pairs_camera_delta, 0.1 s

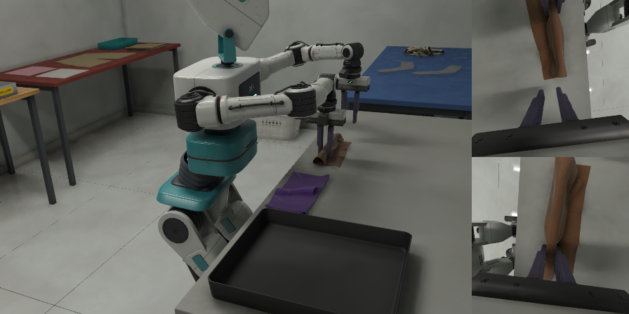R 317 -10 1689, 4 92 38, 91 13 -40, 19. L 437 -146 1824, 4 93 38, -90 -13 41, 30. Base. Camera 661, -4 -92 -38

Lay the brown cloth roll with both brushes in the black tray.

R: position x=+0 y=+1 z=+0 grip=-9 | L: position x=+0 y=+0 z=+0 | base forward=+0 left=+0 turn_left=+0.0
